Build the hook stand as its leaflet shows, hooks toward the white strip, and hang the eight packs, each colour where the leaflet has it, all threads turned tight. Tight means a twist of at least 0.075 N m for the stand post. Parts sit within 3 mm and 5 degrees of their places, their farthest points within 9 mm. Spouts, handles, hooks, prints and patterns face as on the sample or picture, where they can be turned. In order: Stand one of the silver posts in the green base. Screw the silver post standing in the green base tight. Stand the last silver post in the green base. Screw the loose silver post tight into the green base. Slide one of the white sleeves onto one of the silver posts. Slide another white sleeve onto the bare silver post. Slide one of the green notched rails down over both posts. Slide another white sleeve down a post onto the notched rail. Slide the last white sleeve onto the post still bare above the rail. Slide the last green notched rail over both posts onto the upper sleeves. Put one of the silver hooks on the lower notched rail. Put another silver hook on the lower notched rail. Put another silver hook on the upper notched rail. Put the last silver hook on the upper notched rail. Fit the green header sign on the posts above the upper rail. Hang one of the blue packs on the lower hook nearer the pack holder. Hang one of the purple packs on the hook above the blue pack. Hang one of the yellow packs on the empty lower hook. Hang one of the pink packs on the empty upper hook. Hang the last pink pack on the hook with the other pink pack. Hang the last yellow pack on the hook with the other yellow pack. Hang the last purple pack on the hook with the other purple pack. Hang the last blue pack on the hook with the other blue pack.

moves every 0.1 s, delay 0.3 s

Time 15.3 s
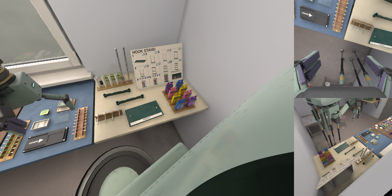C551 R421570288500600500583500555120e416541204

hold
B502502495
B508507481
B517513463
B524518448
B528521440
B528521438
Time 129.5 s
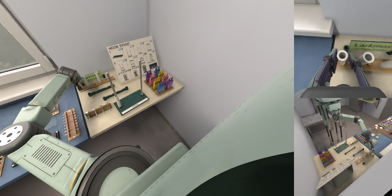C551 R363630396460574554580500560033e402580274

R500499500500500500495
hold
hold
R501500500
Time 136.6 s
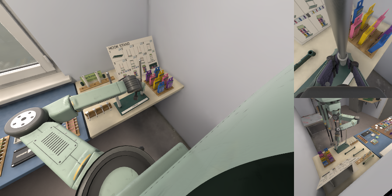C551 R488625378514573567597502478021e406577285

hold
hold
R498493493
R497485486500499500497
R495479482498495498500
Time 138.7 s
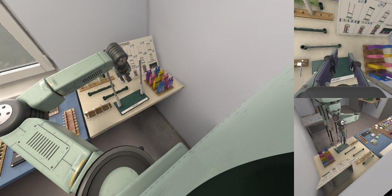C551 R460603381491587549582479553030e407564284

R472510505496482494500e500507502
R471511503496482494500e499508500
R472511502496483494500e499508500
R472511501496482495500
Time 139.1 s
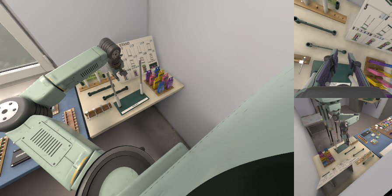C551 R448605386488591540564476573030e407564286

R473512501496482495500
R474511502496483495500
R473511502496482495500
R473511501496482495500
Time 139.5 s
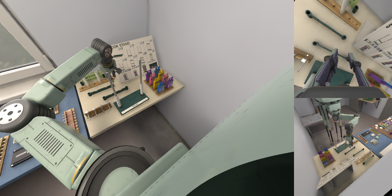C551 R436610387487594531540476589030e407567287

R475511501496483495500
R474511501496482495500
R474511501496482495500
R474511501496482495500
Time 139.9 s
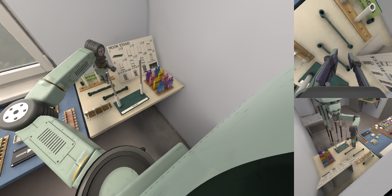C551 R425615387488597522514480597030e408569288

R476511501496483495500
R476512501496482495500
R477514501496482495500
R480517501496483496500
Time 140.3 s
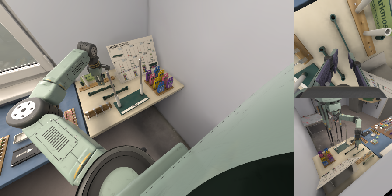C551 R414619388491599513486486598030e409571291

R483519501496483496500
R490517501496486497500
R495514500497490497500
R498511500499494499500
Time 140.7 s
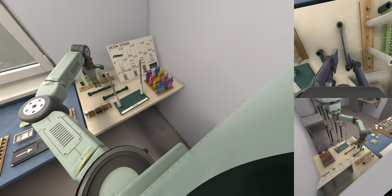C551 R404625388496600505460494592030e412573296

R499508500500498500500
R500504500
hold
hold
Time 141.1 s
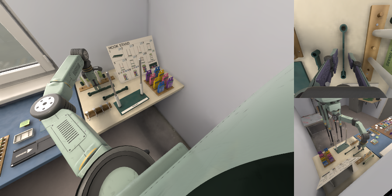C551 R401632388500600500446500584030e414576299

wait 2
R499508501500500500490
R499517502
R499521502
R500518501
